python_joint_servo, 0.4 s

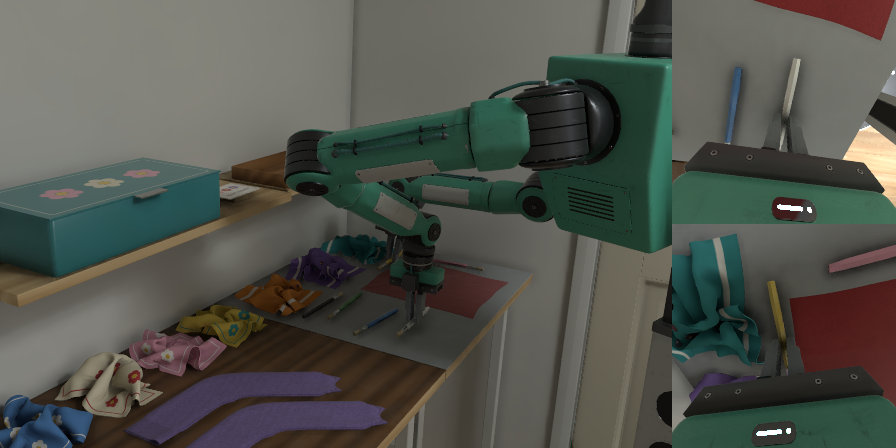R joints 48 0 -24 42 18 -80 -94, 769 -141 25, 12 4 -99, -93 -34 -13, 10. L joints 76 28 -119 107 66 -61 17, 450 107 28, -1 0 -100, -94 -33 1, 10. Torso joints 739. Base. Camera -526 1200 689, 72 -63 -30, -65 -76 3
right.servo_j([0.846, 0.002, -0.419, 0.729, 0.312, -1.398, -1.647])
right.gripper.move(0.010)
left.servo_j([1.330, 0.497, -2.075, 1.864, 1.143, -1.069, 0.303])
left.gripper.move(0.010)
torso.move(0.739)
base.move(0.000, 0.000, 0.000)

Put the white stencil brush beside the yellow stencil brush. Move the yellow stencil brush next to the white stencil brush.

right.servo_j([0.708, 0.038, -0.429, 1.037, 0.300, -1.545, -1.564])
right.gripper.move(0.000)
left.servo_j([1.359, 0.478, -2.044, 1.844, 1.201, -1.094, 0.272])
left.gripper.move(0.000)
